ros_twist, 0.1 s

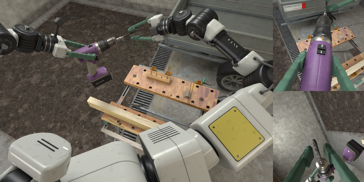R 683 -379 458, 63 66 -41, -47 -11 -88, 24. L 655 -153 442, 13 -75 -65, -98 -18 1, 55. Camera 52 -193 948, 53 -15 -83, -35 -94 -6

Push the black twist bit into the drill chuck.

right_twist: {linear: {x: 0.013, y: 0.003, z: -0.005}, angular: {x: 0.00, y: 0.00, z: 0.00}}
right_gripper: {position: 0.024}
left_twist: {linear: {x: 0.000, y: 0.000, z: 0.000}, angular: {x: 0.00, y: 0.00, z: 0.00}}
left_gripper: {position: 0.045}
